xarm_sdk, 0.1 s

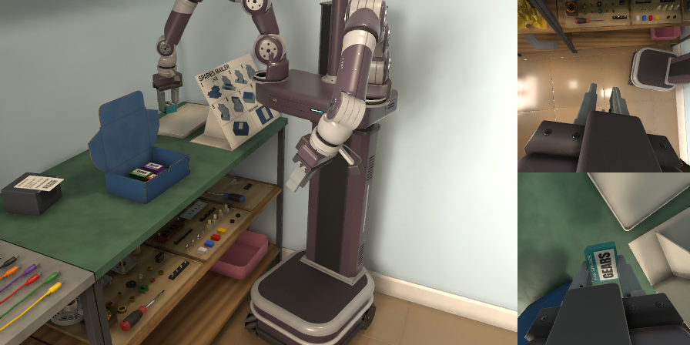R 256 -508 160, -3 -11 -99, -99 17 1, 44. L 533 270 211, 3 -49 -87, -100 0 -4, 25. Base. Camera 1357 844 731, -69 -58 -44, -64 77 0
right.set_servo_cartesian([256.3, -508.3, 160.0, 179.5, -6.3, -99.5])
right.set_gripper_position(397)
left.set_servo_cartesian([532.5, 270.5, 211.4, -177.5, -29.0, -91.0])
left.set_gripper_position(222)
base.move(0.0, 0.0, 0.0)

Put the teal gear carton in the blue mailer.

right.set_servo_cartesian([283.8, -446.9, 159.2, 179.8, -5.8, -93.9])
right.set_gripper_position(301)
left.set_servo_cartesian([532.3, 270.8, 211.5, -177.5, -29.0, -91.1])
base.move(-0.1, -0.2, 0.0)
